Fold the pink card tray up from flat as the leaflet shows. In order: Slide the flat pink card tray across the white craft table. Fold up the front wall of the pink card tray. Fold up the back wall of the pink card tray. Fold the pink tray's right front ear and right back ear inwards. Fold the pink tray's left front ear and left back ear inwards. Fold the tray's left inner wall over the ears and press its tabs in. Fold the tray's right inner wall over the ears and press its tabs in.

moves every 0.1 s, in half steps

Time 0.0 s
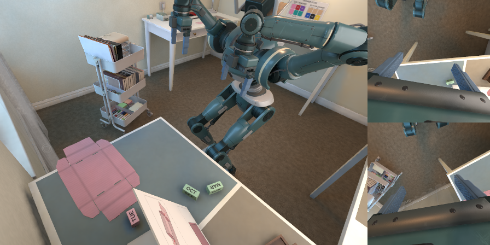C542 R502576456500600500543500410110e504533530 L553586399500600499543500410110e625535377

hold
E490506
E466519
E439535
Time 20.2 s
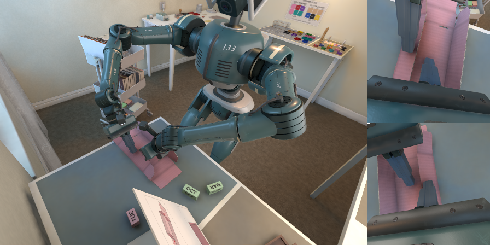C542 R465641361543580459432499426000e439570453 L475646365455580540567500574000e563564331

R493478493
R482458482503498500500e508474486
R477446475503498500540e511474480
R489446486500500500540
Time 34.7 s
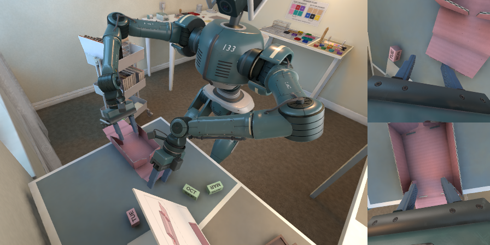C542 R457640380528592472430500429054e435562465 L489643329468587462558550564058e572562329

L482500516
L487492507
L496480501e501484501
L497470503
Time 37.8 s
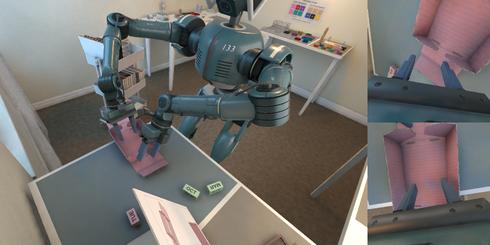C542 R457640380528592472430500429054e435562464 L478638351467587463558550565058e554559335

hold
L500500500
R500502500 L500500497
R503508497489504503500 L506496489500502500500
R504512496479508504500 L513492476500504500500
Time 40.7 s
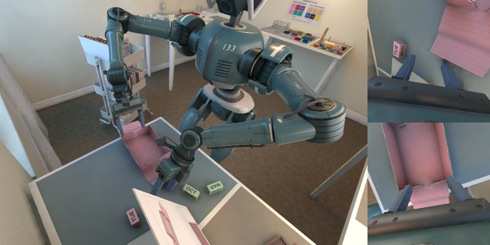C542 R461636383523592467419499442075e435559470 L494642321462587468567550555058e581561327

R503528500
R503530500504500499500
L499502499
hold
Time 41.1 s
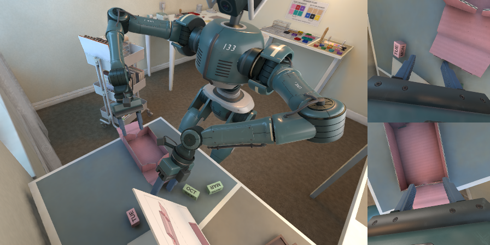C542 R461637382522591466419497442061e435559469 L494642321462587468567550555058e581561327

hold
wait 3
L497502497
hold
L497504497
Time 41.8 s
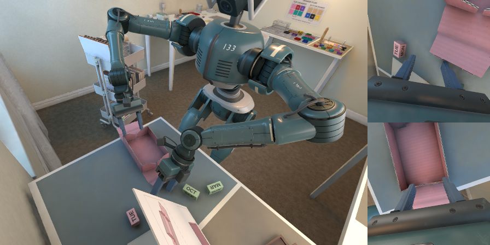C542 R461637382521591465419497442061e435559469 L494642320462586468567550555058e581561327

hold
hold
L496490510
L492480520500498500500
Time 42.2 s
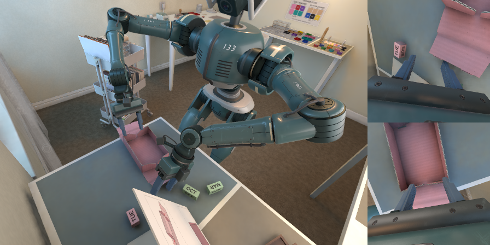C542 R461637382521591465419497442061e435559469 L494640322462586468567550555058e581561327

R503528506 L486478523
L483488520
L476520521503500500500
L470548527
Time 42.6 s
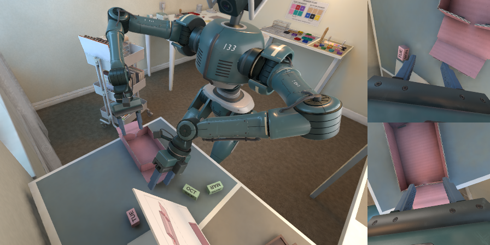C542 R460637383521592466418497443061e434559469 L492638324462586466566551555057e578560328

L467548535
L465526544
L466500540
L482494518
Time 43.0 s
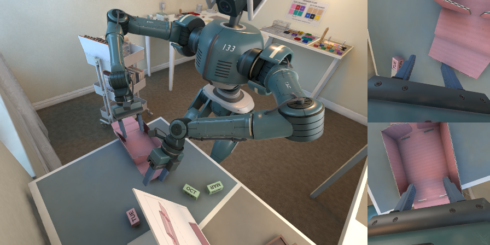C542 R461640383521592468418499443062e435560468 L487643330463587467567550555059e572562329

L497480503e501486501
L499472504e504480501
L493468507e500482503
L492468511e496482504
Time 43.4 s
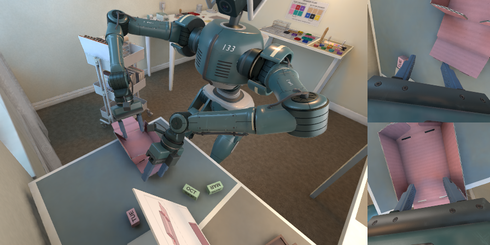C542 R461640383523592468419500442062e435560468 L485637331462587468566550556058e572559329

L493478510
hold
hold
hold
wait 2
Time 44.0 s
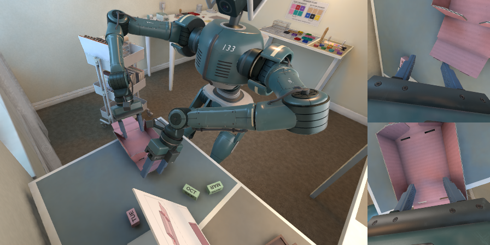C542 R461640383523592468419500442062e435560468 L485635332462587468566550556058e572557329

L501500501
hold
hold
hold
R513500484493498496490 L503506500500498500500
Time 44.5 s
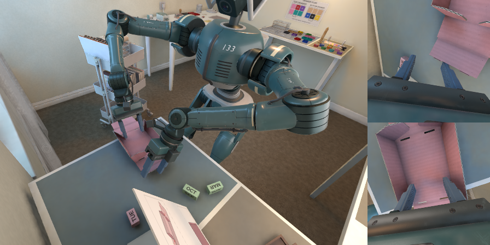C542 R461640383523592468419500442062e435560468 L485635333462587468566550556058e572557329

R525502469487496490490 L506512500
R524504473482496484486e496528504 L506518500500498500500
R511506486476498482506 L504518499
R500510500473500482500 L503514500
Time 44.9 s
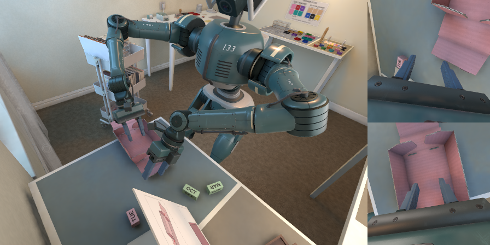C542 R465641378533584457420500440050e434566470 L486638332462587467565550557058e572559329

R494516508477500483500 L504512499
R487518516487500490500 L506512497
R483520523 L506514497
R487524518 L506512497
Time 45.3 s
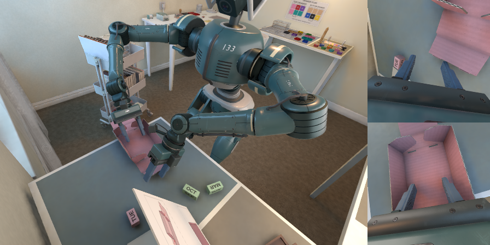C542 R463644381539577449420500440058e432574478 L487640332462587467565550557058e572560329

R494528508 L506512497
R499524504 L503508497
R499524504503500500500
hold
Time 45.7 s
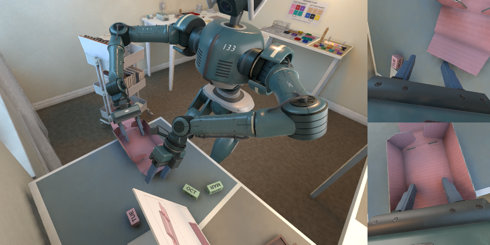C542 R462645382539575447420499440058e432576480 L488642332462586467565550557058e573561329

hold
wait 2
L497500497
hold
hold
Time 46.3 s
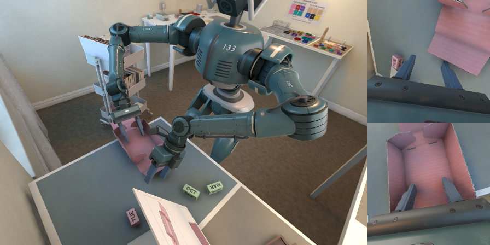C542 R462645382539575447420499440058e432576480 L488641331462586467565550557058e573561329

hold
L490492507
L483484514500498500500
L480482517
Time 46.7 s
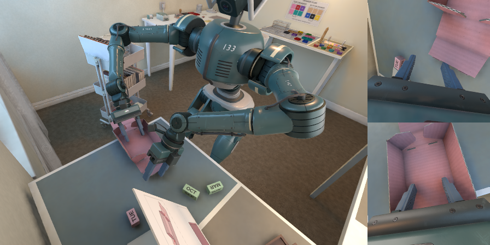C542 R462645382539575447420499440058e432576480 L486639333462586466565551557058e571560329

L479492518
L473520521
L469546525
L470546533
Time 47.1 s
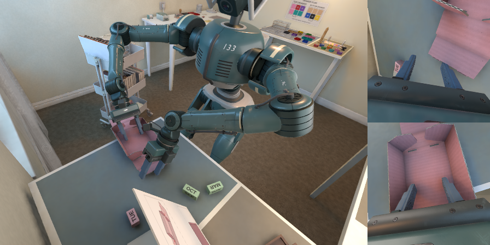C542 R461645383538576448420499440058e432576481 L482642335464586465565550557057e566562330

L470522538
L475498534
L482492524507500504500e489490506
L484482524e497486503
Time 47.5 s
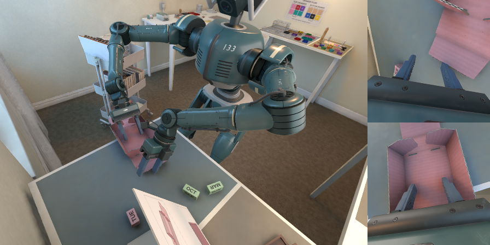C542 R461645383538577448420499440058e432575481 L480641337464586464566551556058e562561332

L484478524e497488503
L483476525
L483476525
L480478528
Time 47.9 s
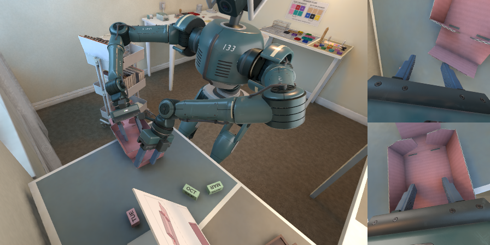C542 R461645382539576448420499440058e432576480 L477634342463587467565550557058e561558333

L476474527
L477474531
L480472531500500500500
R504524501 L484476533
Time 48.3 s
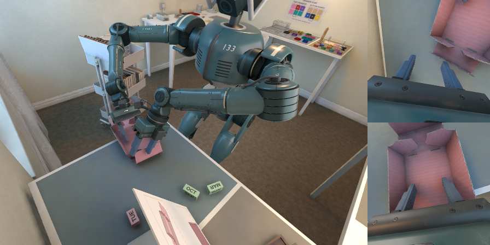C542 R462645382539576447420499440058e432576480 L473628349463587467565550557058e556555335

L487480533
L487492535
L489504534
L492516531
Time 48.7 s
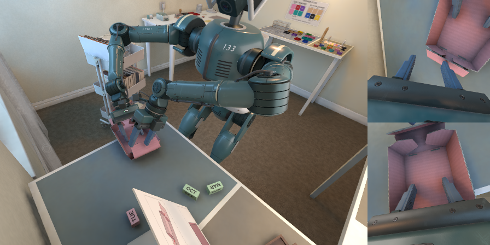C542 R462645382539576447420499440058e432576480 L471627357462586466565550557058e552554338

L496524527
L499530521
L500532517
L503524508
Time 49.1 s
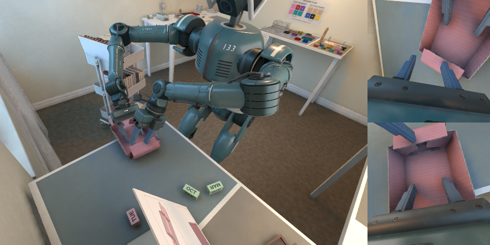C542 R462645382539575447420499440058e432576480 L470630361461586466564551557056e548556339

L506520503
hold
hold
hold
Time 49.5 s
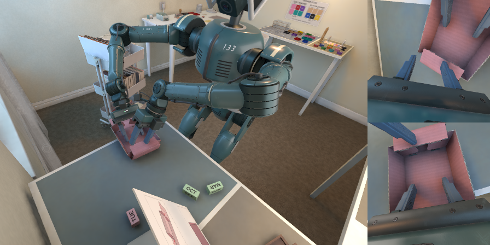C542 R462645382539575447420499439058e432576480 L470631362461586467564551558056e548557339

hold
R497518503514502492500 L503514497499504496500
R494510500524502482500 L500510497
R494506500528502477500 L499504499500504497500
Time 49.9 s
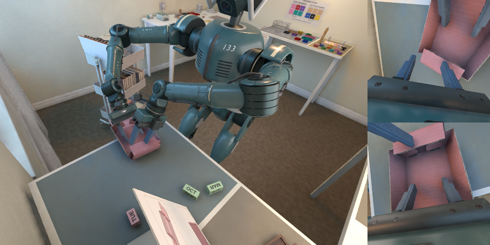C542 R462645382544576452421508440057e432577478 L469630362461586467565551557057e548557339

R497504497527502479500 L500498497e501488501
R510506484518502484500 L511498483500502497500
R525508469 L525498469
R542512458 L538500453
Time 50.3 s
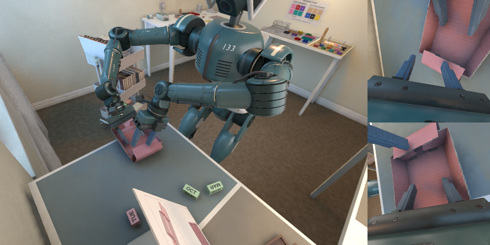C542 R464643377552576460422523442058e433578471 L473630358462587468566550556058e551555338

R552512448 L547502445
R558512442e520500432 L551502438
R559512438 L552502436
R561512439 L554504435
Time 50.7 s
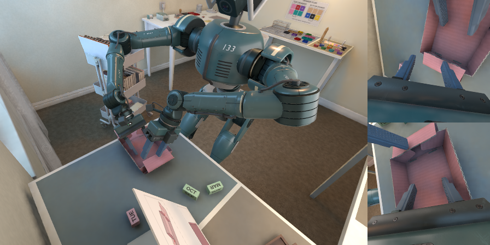C542 R474643366551576460422523442058e437577459 L483629346462587468566550556058e565555332

R559512441 L552504439e572498482
R554512446 L547504445e564496487
R545512458 L537504455
R528512475 L521514473
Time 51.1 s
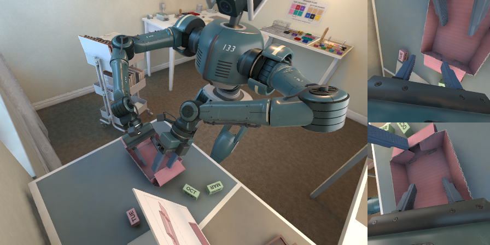C542 R485643354551576460422523442058e443578447 L493630334462587468566550556058e579555329

R513512493504498499500 L508522489
L503522497
hold
hold
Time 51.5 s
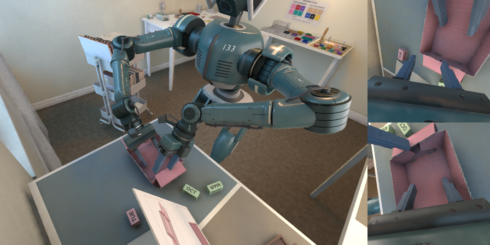C542 R485643354551576461422523442058e444578445 L494631334461586468566550556057e580555328

R496492513503496511508 L501516496508498506500
R484470524503492525540 L503514494517498514500
R470442535503488534540 L504512493521498518500
R462430547504488533535 L504512493521498518500
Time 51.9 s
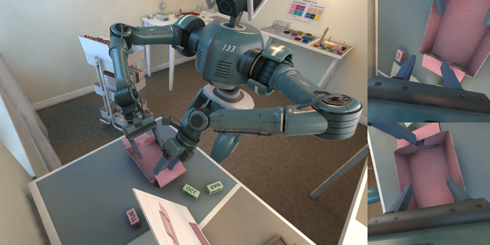C542 R482637358541584464422511438076e442567448 L494631334454586477561550561057e587558327

R451454558508490531500e490420538 L504512496520498517500
R445488564511494528500e493440535 L503512497517500514500
R460516545508496517500 L500512497510500507500
R480530523503498506486 L500512497
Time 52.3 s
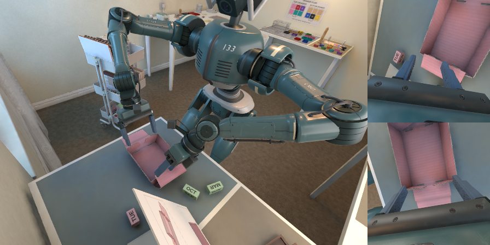C542 R472633371525592470424500434102e440555455 L495631333445583487556548568057e595561327

R493532507 L499510499
R499524499501500499472 L499506499
R501520496 L499504499
R504524499503500500479 L496502499
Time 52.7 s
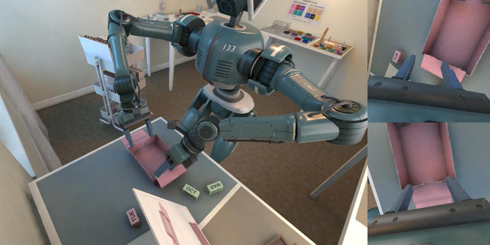C542 R472636371526592470425499434075e440558454 L495631333446583487556547568058e594561327

R503526500
R503528500 L497500500
hold
hold
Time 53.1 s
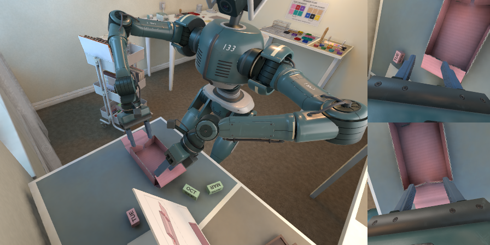C542 R472637370525592469424498435062e440558454 L495631333446583486556548567058e594561327

R501526501504500499500
hold
hold
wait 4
R501526504504500499506 L493502504
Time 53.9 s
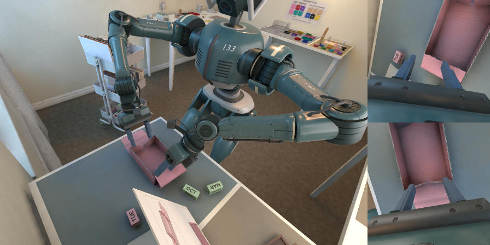C542 R472637370525591468424498434062e440558454 L495631333446583486556548568058e594561327

L487500513
R503528503 L482500518497500497500
L482502518494500494500e462488501
L483508517492498492500
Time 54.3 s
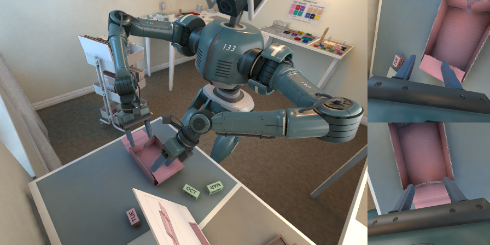C542 R472637370525591468424498435066e440558454 L491631337448584484557548566058e589560327

L486514514489496489500
L489518511487496487500
L493522507486496486500
L501524504486496486500
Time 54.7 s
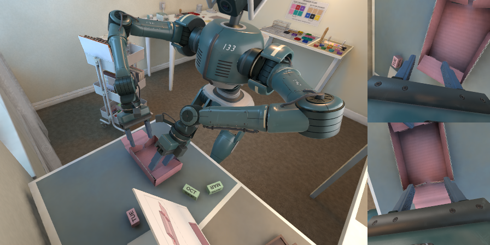C542 R472637370525591468424498435066e440558454 L489633339455586475560549563058e579559328

L507524501487494487500
L510524499489494489500
L513524496490496490500
L508518494493498493500
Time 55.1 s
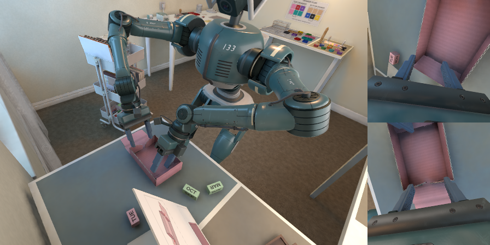C542 R472637370526591468425498434066e440558454 L491638340464586465561551561058e573559329

hold
hold
hold
L510502493501486499500
L520502486501472499500
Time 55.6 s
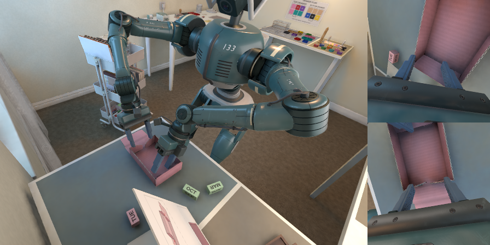C542 R472637370526591468425498434066e440558454 L492638339464586464561550561058e572559329

L521504482500468500500
L518508482500472500500e496498501
L513516484499484499500
L507522490
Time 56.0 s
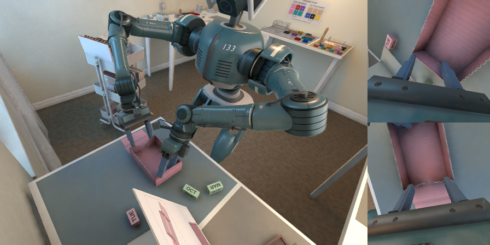C542 R472637370526591467425498434066e440558454 L496639337472586458546550573058e572559329

L503524492499508496500
L501526493496514493500
L500530494494516492500
L501532496494514489500
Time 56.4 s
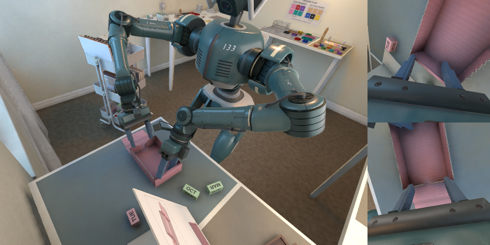C542 R472637370526591467424498435067e440558454 L495640336470585457551553568059e571560329

L503538497496510487500
L503544497496506487500
L504544499
hold
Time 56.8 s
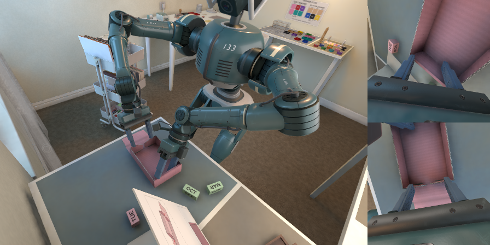C542 R472637370526591467424498435067e440558454 L495641336471583452554556563061e568561330

hold
hold
L496512507516512496500
L484488513524520501507
